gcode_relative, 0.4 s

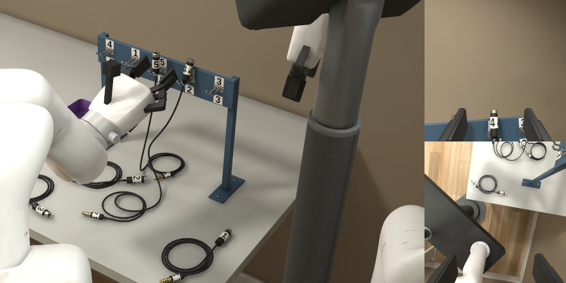R 309 -239 431, 9 11 -99, 69 -72 -2, 89. L 596 -86 327, 34 -84 42, -93 -38 0, 70. Camera -575 376 1009, 74 -38 -56, -42 -90 6

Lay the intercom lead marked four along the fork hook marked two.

T1 G91 G1 X0.0 Y0.2 Z0.0
T2 G91 G1 X-12.0 Y26.0 Z6.1 A4.2 B1.8 C-0.2 S89.0
